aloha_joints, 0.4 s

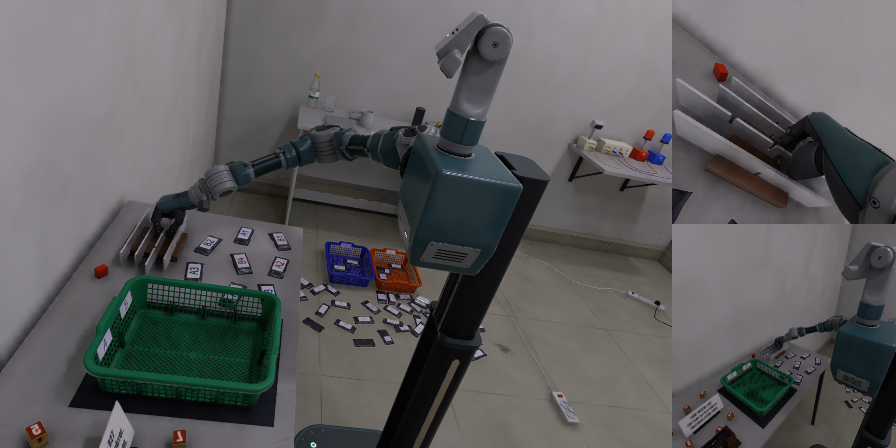R joints 57 53 -81 80 34 -33 53, 658 -289 38, 17 -1 -99, 99 1 17, 0, tips 15 40 124, 24 54 125, 7 54 125, -10 40 63, -21 39 56. Torso joints 765. Base. Camera 371 823 784, -13 -86 -49, -98 4 21
[1.004, 0.924, -1.408, 1.394, 0.601, -0.583, 0.931, 0.00, 0.015, 0.040, 0.124, 0.024, 0.054, 0.125, 0.007, 0.054, 0.125, -0.010, 0.040, 0.063, -0.021, 0.039, 0.056, 0.765, 0.000, 0.000, 0.000]

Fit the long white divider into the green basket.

[1.034, 0.950, -1.403, 1.437, 0.638, -0.618, 0.907, 0.00, 0.017, 0.051, 0.120, 0.022, 0.048, 0.123, 0.006, 0.049, 0.123, -0.010, 0.040, 0.059, -0.021, 0.040, 0.053, 0.765, 0.000, 0.000, 0.000]
